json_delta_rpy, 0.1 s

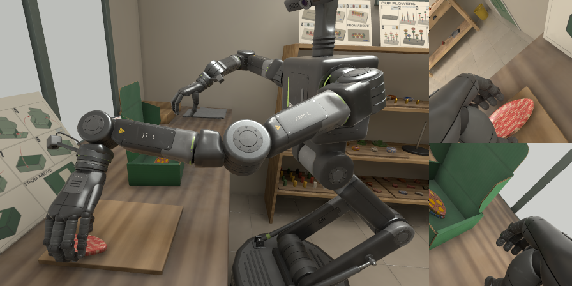R 478 -222 931, 20 8 -98, 92 34 21, 50, tips 14 15 125, 21 79 125, 4 80 125, -12 80 122, -27 82 109. L 679 371 814, 0 2 -100, -24 -97 -2, 59, tips 15 -10 124, 21 -84 126, 4 -84 126, -12 -85 122, -27 -87 110. Base. Camera 454 761 1167, -10 -93 -35, -99 10 4

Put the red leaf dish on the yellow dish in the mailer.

{"left": {"position": {"x": -0.3, "y": 0.4, "z": -0.2}}}
